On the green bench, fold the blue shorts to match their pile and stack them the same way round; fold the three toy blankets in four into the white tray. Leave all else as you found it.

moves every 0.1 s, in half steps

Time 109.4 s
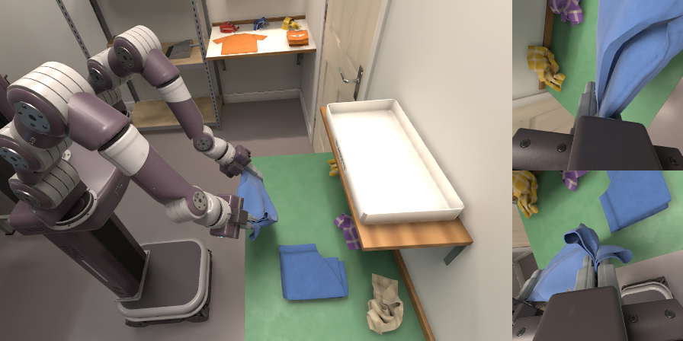C548 R489662348549581532486544411008e421557342 L493677403565576500425565490008e425573419

R513524487504474486500 L515466502531494491500
R512524488504476489500 L513466501530494492500
R506514494502484492500 L508478502519496495500
R500502500500494496500 L501490505508498498500
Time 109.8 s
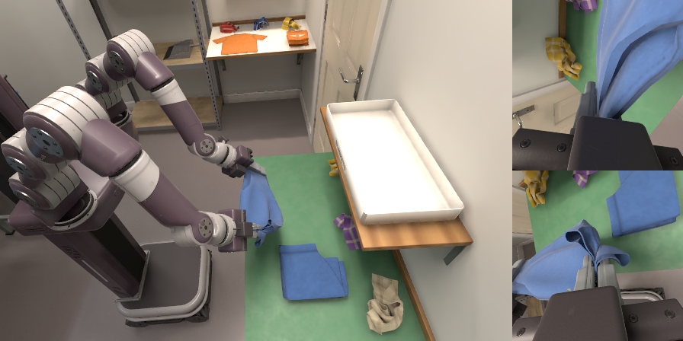C548 R491666346549577541500547412008e426563336 L495672402568572514428569498008e423573415

hold
hold
hold
hold
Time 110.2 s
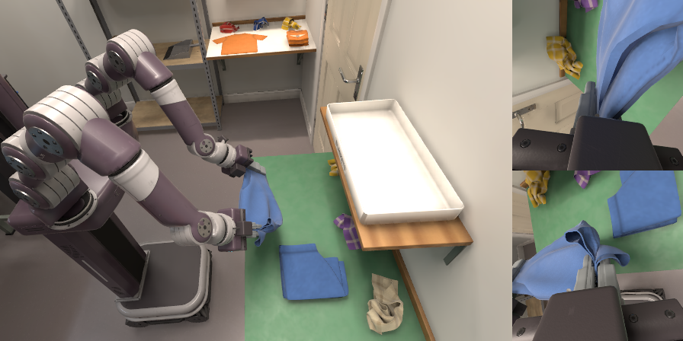C548 R491666346550576541501547412008e426563335 L495672403568571515428569499008e423573414

hold
hold
hold
hold
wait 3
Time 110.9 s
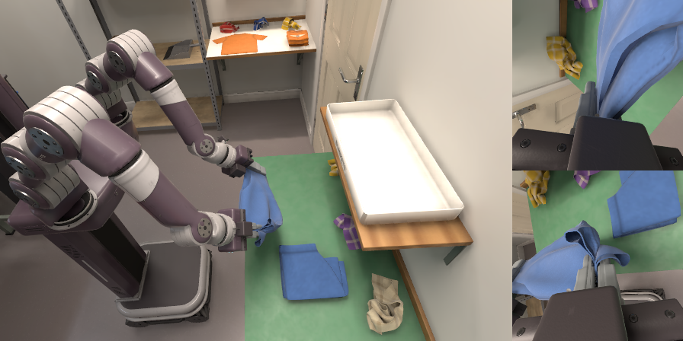C548 R491666346550576541501547412008e426563335 L495672403568571515428569499008e423573414

B504495499
B512486498
B521475497
L505504496 B529466497
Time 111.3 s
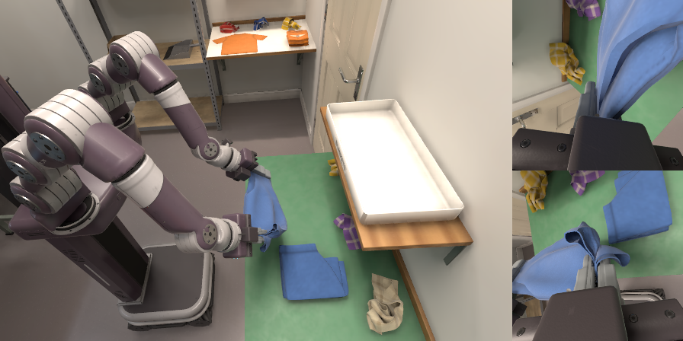C548 R496665340550576541500547412008e430564330 L501672396569571514428570499008e427573409

B535458496
B540453495
R498498499 B542451494
B542451494
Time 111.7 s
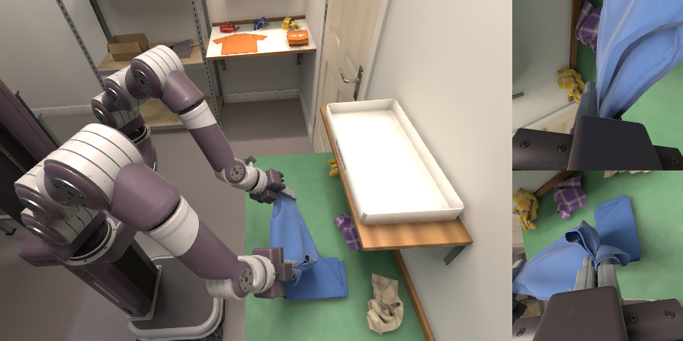C548 R514666318551576540499547412008e446564311 L519672374569571514428569500008e444573390

B539453495
B536457495
B530464496
B523473497
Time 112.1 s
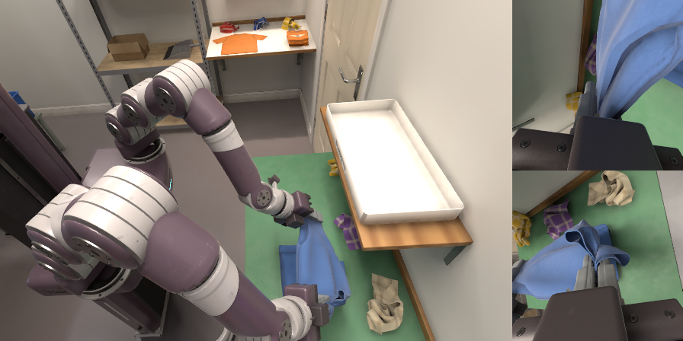C548 R527666301551576540498547412008e461563293 L533672357569571513428569501008e460573372

B514483498
hold
hold
hold
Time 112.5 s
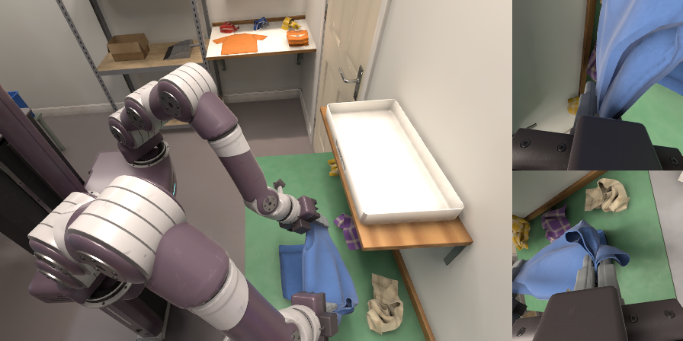C548 R529665297551576539498547412008e464563288 L536672353569571513428569501008e464572367

hold
hold
hold
hold
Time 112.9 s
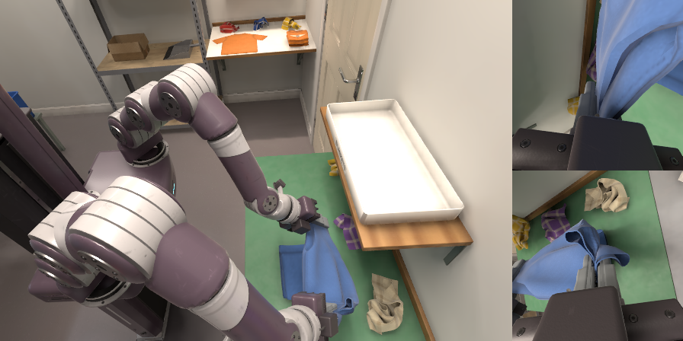C548 R530666296551576540498547412008e464564288 L536672353569571513428569502008e464573367

hold
R495496504500500500500 L495498504
hold
L499498502
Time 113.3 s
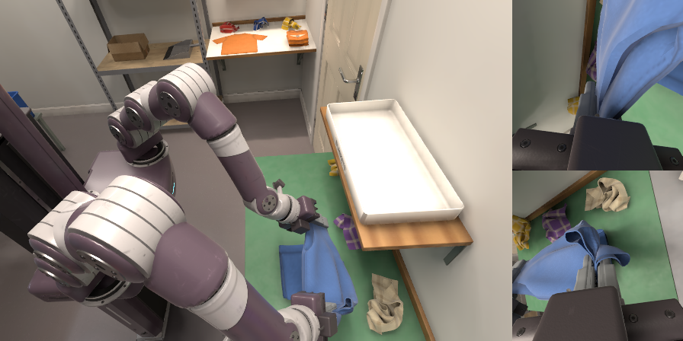C548 R529666297551576540497548412008e464564288 L536672353569571513428569502008e464573367

hold
hold
hold
hold
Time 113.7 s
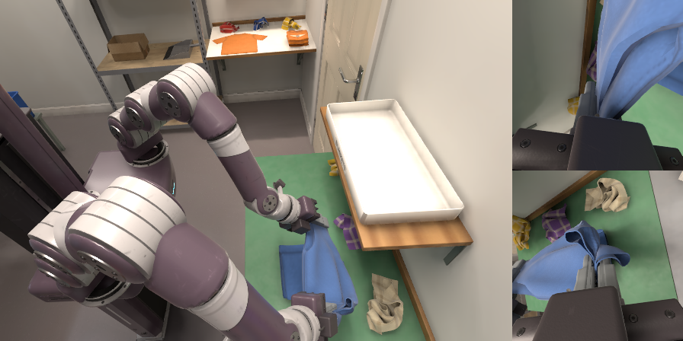C548 R530666297551576540497548412008e464564288 L536672353569571513428569502008e464573367

hold
R502496501 L501500503
R517500491499500497500 L516502493499498495500
R535502481500498496500 L533502484500498488500
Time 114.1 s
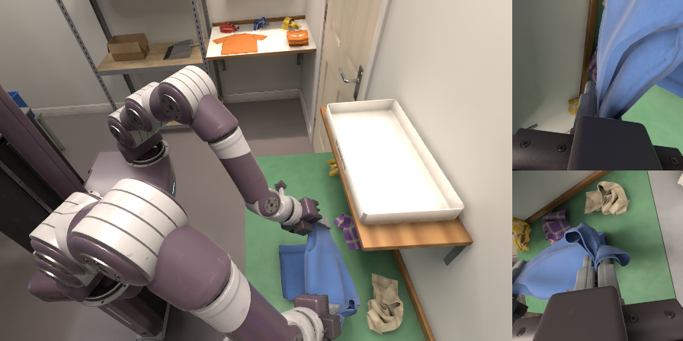C548 R532666295552575540498548412008e465564288 L538672351570570513429571501008e464574366

R543508479500498496500 L542504481499498486500
R542512481500498496500 L542508481499498486500
R538516483501500494500 L537512485500498484500
R531518486501500494500 L531514486499498483500
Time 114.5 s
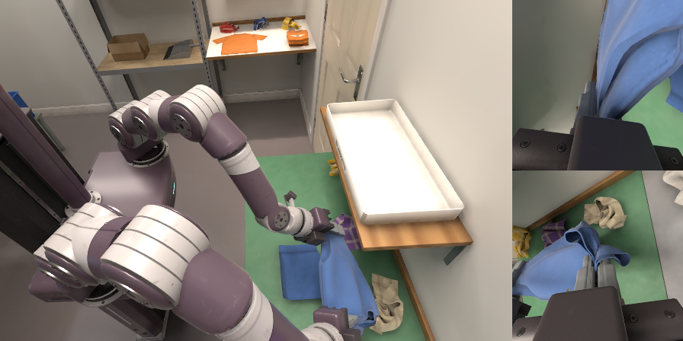C548 R540669291554573541500549413008e470571284 L546674347576564515436577500008e467582363

R528522489501500494500 L529518487498498485500
R525526489 L528522489499500486500
R520532493 L523530493500500488500
R514536496501500498500 L516536496499500490500
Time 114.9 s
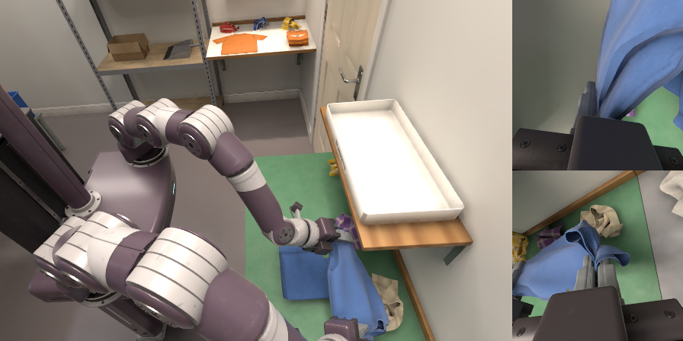C548 R546676288556572542501550413008e474579282 L552681344581556516444583499008e470591360

R503538499500500500500 L505538499
R493534500501498503500 L493538500
R486532501501496505500 L483536501
R478532501502496508500 L477536503
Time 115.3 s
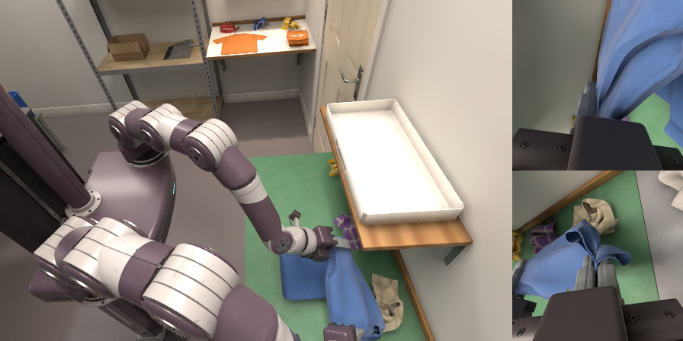C548 R545684288553573544501551414008e476585280 L551689344582554515445584499008e471599358

R469532501500496507500 L471536502
R462530501501496505500 L464534502499500502500
R455528501501496505500 L451532501
R451526504503496507500 L445530502
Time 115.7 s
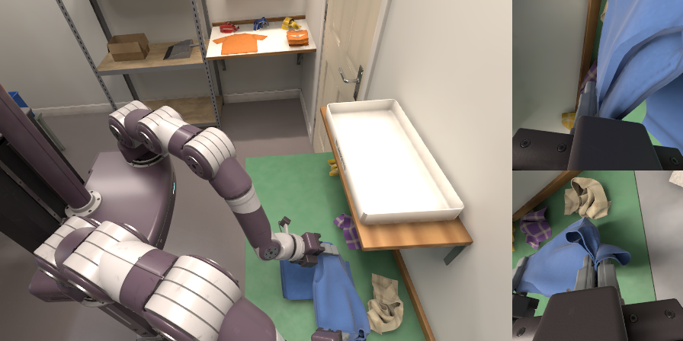C548 R537691288548574546501553415008e476588278 L543696344582555515444583499008e470602356

R466514503 L464518502
R485504502499498502500 L485506502
hold
R499498502
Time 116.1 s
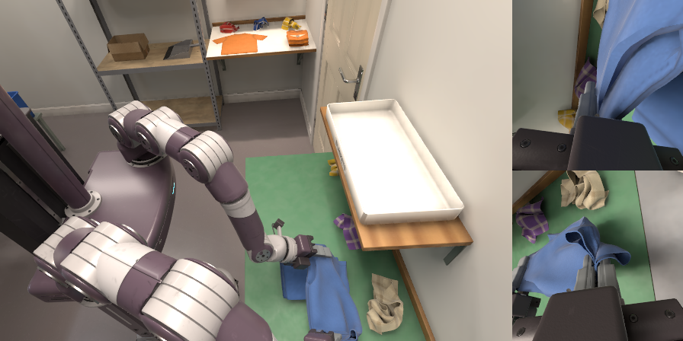C548 R534692288547575547501553415008e476589277 L540698344582555515444583499008e468603354

hold
hold
L499496502
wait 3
R495500501 L496498502
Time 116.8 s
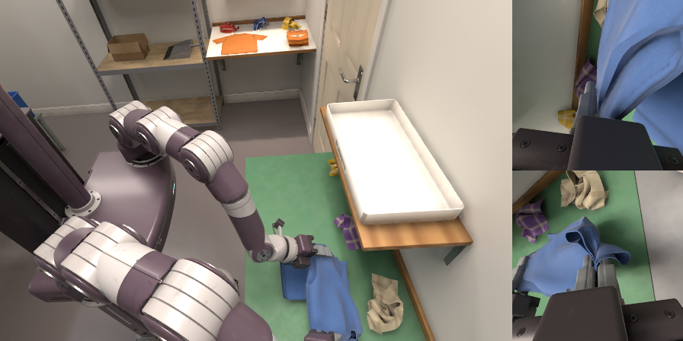C548 R534692288546575547501553415008e476589277 L540698344582555515444583499008e469603354

R486510501502498504500 L485508502
R474520501503496507500 L473518503
R469526501503494507500 L467524501
R469526501503494507500 L467526501
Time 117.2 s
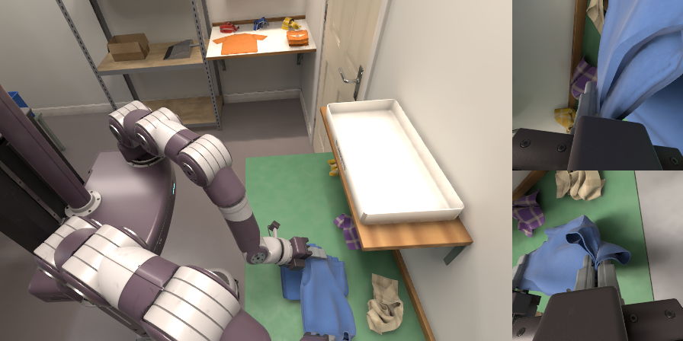C548 R530696288543576550501554416008e476591275 L536701344582555515444583499008e467605353

R471526502502494508500 L467526501
R474526501502494508500 L468528502
R473526503504494509500 L471528502501500503500
R474526501505494508500 L471528502
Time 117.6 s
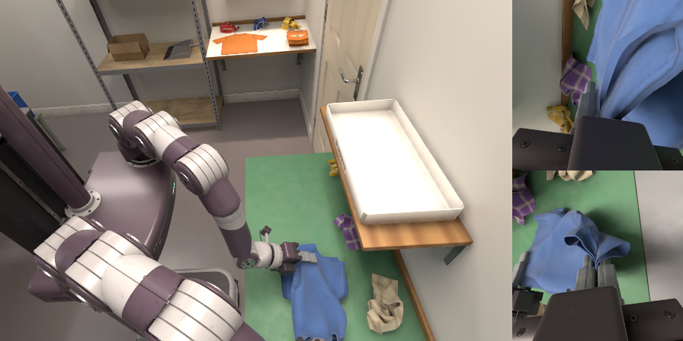C548 R526702288537577553501556417008e476596273 L530706344582555515444583499008e465609350

R474528501503494507500 L471530502
R477526503503496507500 L473528503499500502500
R485514502501498505500 L481518500
L492506502
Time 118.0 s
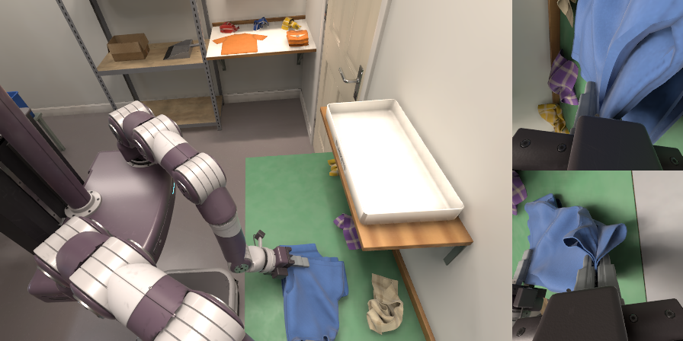C548 R521708288531577556501559419008e477601271 L525713344581557515443582499008e464613348

hold
hold
hold
hold
R498498503
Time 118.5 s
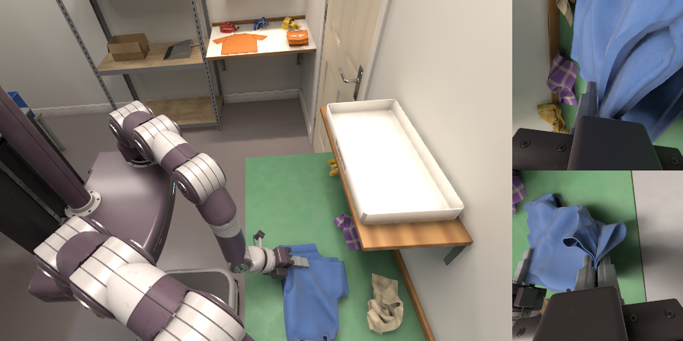C548 R521708288530577556501559419008e477600271 L525713344581557515442582499008e464613348

hold
hold
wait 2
L498496503499502497510
L497494505500502496514
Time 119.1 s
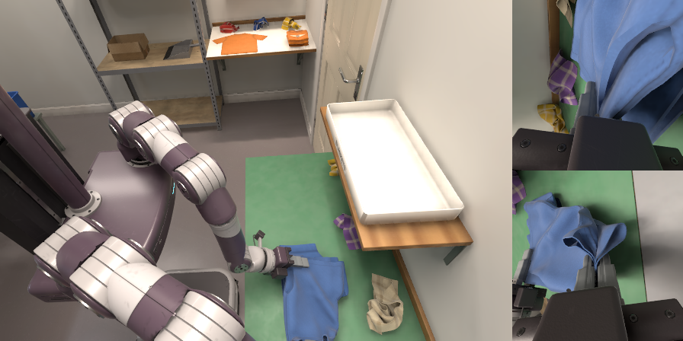C548 R521708288530577556501559419008e477600271 L525713344581557515443582499014e464613348

L496492514500500493500
L496494523501498491500
L495494539
L491496555499500497504
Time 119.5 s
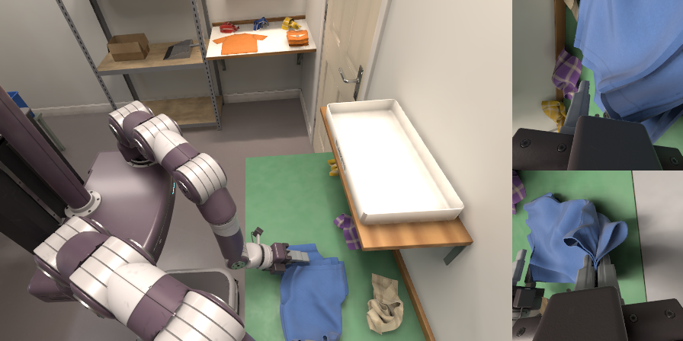C548 R521708288530577556501559419008e477600271 L524712348584553516447585499022e464613349

L489492566
L485488572500500500508
L473476577501500503500
L463464578501500505506
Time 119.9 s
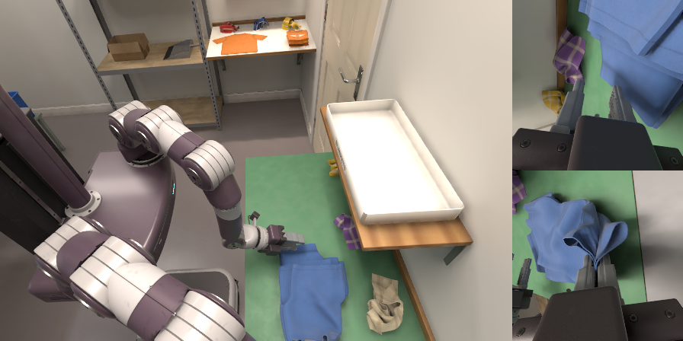C548 R521708288530577556501559419008e477600271 L522710360583553515446584499034e469609356

L467458576499498506500
L477462575493494508500
L488470572484488507500
L493474570476484505504
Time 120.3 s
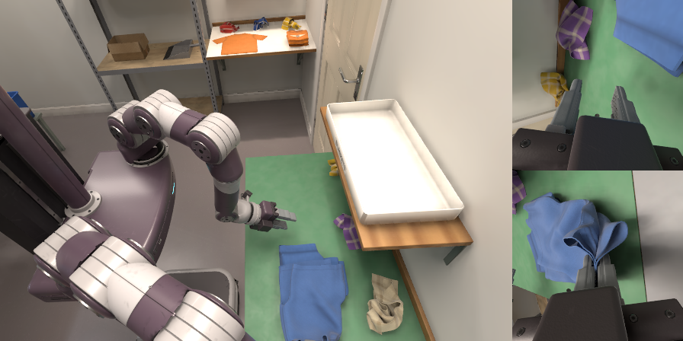C548 R521708288530577556501559419008e477600271 L515702376580558514442581495040e473599366

L496476570472482504500
L497476568471482506500
L498476566471480506500
L498478566471480506503
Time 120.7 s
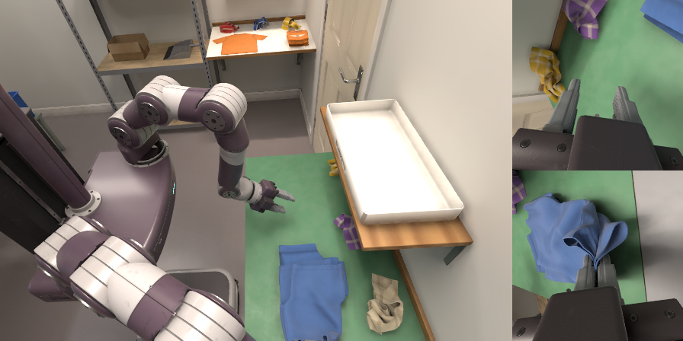C548 R521708288530577556501559419008e477600271 L515697391575565512441574468044e477591382

L496478565472482504500
L496478565474482505500
Re499502502 L497478563473482507500e503466581
L497480561471482506504
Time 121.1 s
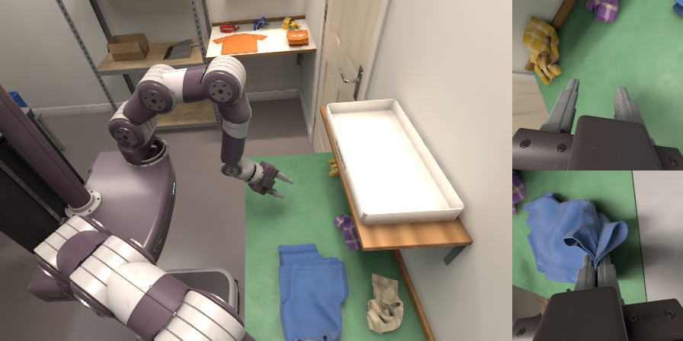C548 R521708288530577556501559419008e476601271 L514693404571570508444563446047e478583399

L497482561471482506500
L498484559471482506500
L499484557471482506500
L497484556472482504503
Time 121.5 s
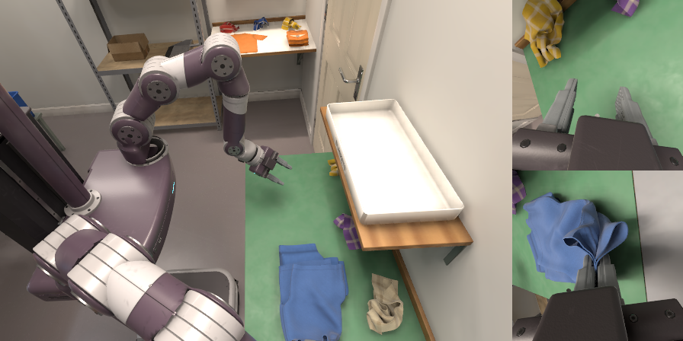C548 R521708289530577556501559419008e476601271 L514689416568574502450547427051e475577415

L498486555472482504500
L499486553471482506500
L500488551471482506500
L498490550471482506504
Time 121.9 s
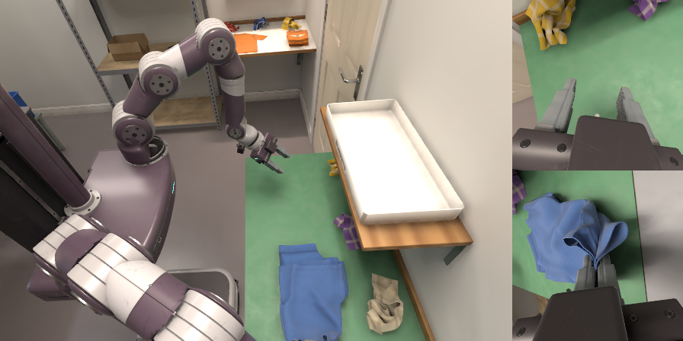C548 R521708289530577556501559419008e476601271 L514687426565576495460528413054e470574428

L499492548471482506500
L499492548471482506500
L500494544472482504500
L500496539474482505500
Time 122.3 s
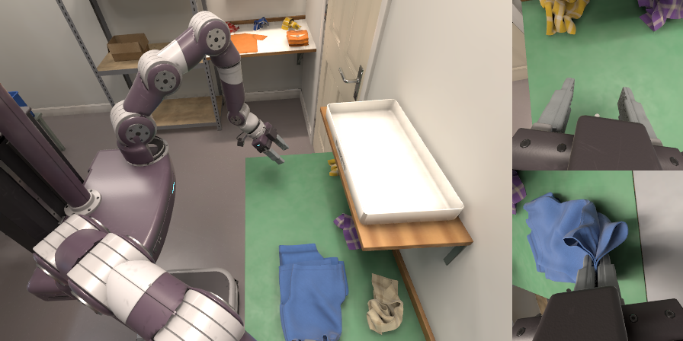C548 R521708289530577556501558419008e476601271 L515686436563577487471508405058e466573438

L499496525484488504500
hold
hold
hold
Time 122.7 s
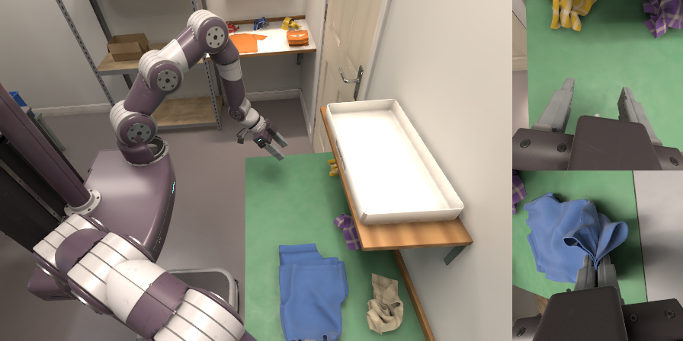C548 R521708289530577556501558419008e476601271 L515685439562577485476500403058e465573440

hold
hold
L497500498
hold
L498500499
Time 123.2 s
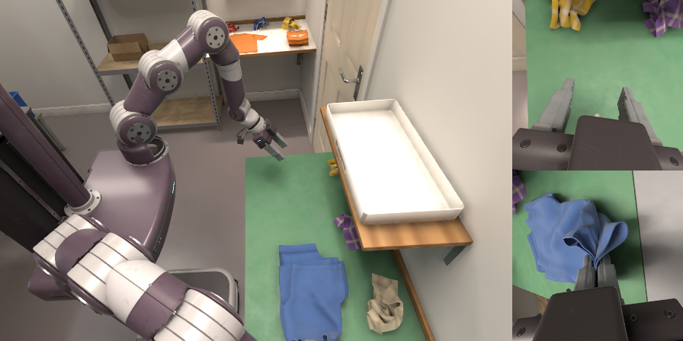C548 R521708289530577556501558419008e476601271 L514686439562577485476500403058e465573440

hold
hold
R500486516496498500500
R501474531491498499500
R501466538488500500500
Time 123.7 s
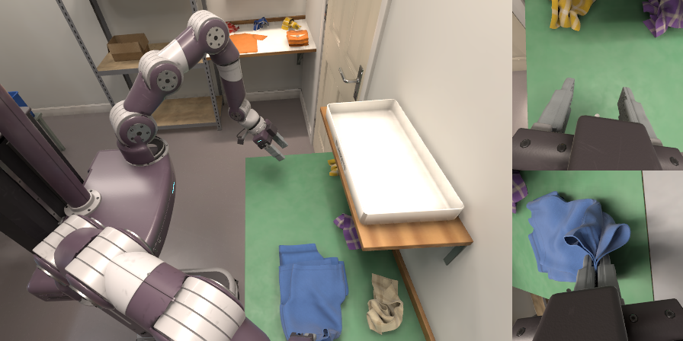C548 R521705292530579553501555416008e477597274 L515686439562577485476500403058e465573440

R500466539488500500500
R500468539488500500500
R501470538487500499500
R501470538485500498500
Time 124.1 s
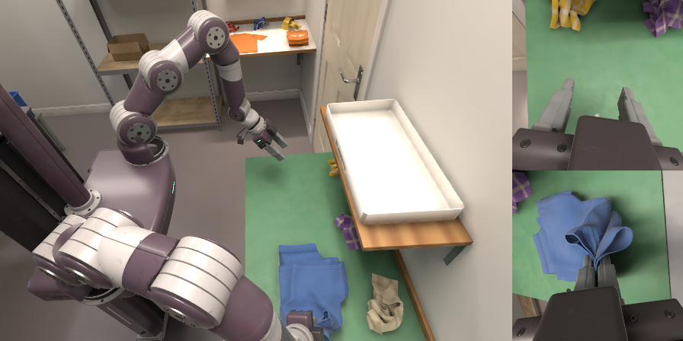C548 R522699299530584546501548412008e477587283 L515686439562577485476500403058e465573440

R500468539484498500500
R500464539481498500500
R500464539479500499500
R499466537479500499500
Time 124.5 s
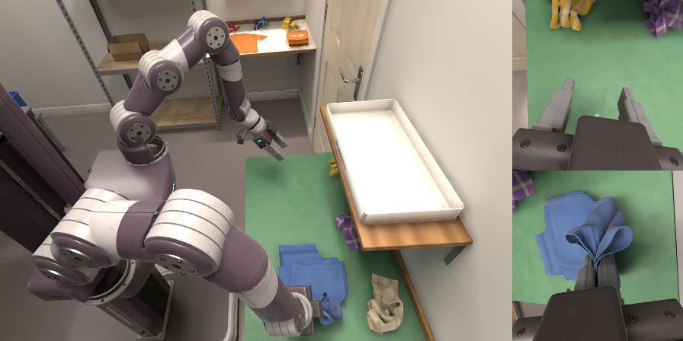C548 R522692308531590532501534406008e476578294 L515686439562577485476500403058e465573440

R498468538481500500500
R500474539481500500500
R500482539479500499500
R498492538478500498500
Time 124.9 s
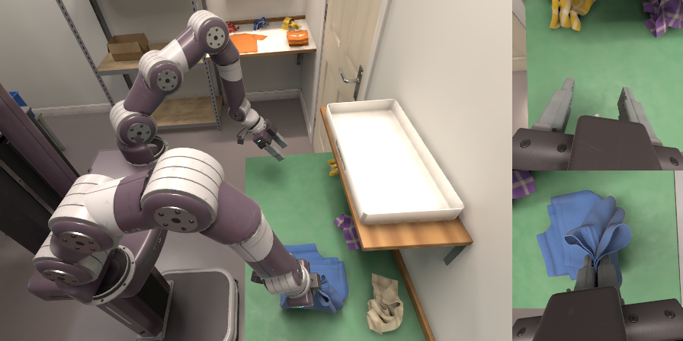C548 R522687316531593519501519402008e473571305 L515686439562577485476500403058e465573440

R498500538478500498500
R497510540477500500500
R497518540477500500500
R497524540475500499500
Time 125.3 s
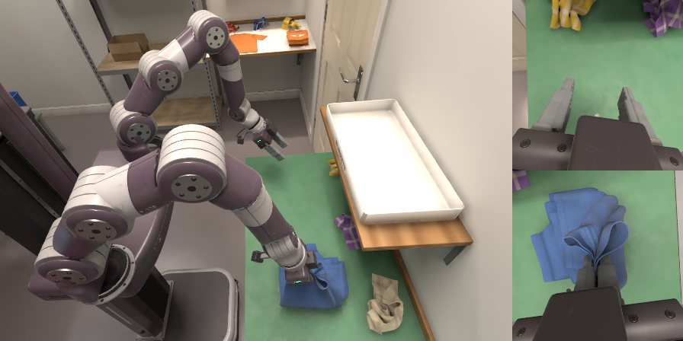C548 R522690325531595503501502400008e474572317 L515686439562577485476500403058e465573440

R498526538475500499500
R498526538475500499500
R496524537475500499500
R498520534475500499500
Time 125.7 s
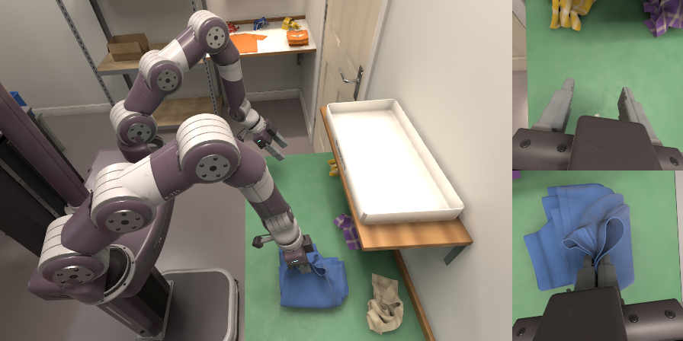C548 R522696333531594485501484401008e477577331 L515686439562577485476500403058e465573440

R498520531475500499500
R496520530472500500500
R497520528472500500500
R498520527472500500500
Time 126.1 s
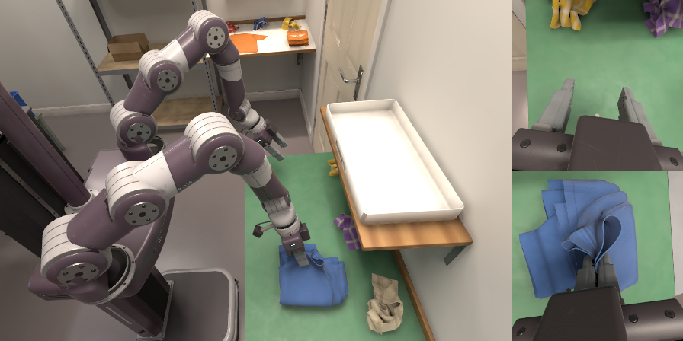C548 R522700339531589467501465406008e477585343 L515686439562577485476500403058e465573440

R498518527473498498500
R496518526473498498500
R497518524475500499500
R498512515484500500500
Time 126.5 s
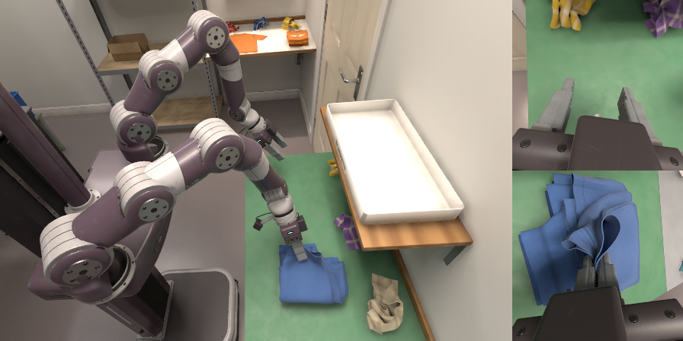C548 R522704345531581451502448415008e475595353 L515686439562577485476500403058e465573440

R498504503494500499500
R499498497
hold
hold
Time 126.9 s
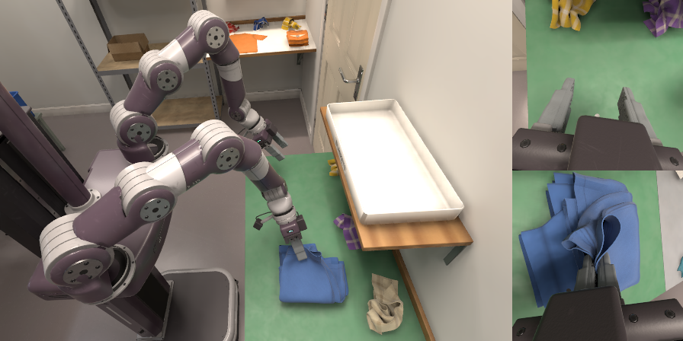C548 R522704345532581450501447415008e475597354 L515686439562577485476500403058e465573440

hold
hold
R498498496
R499498495
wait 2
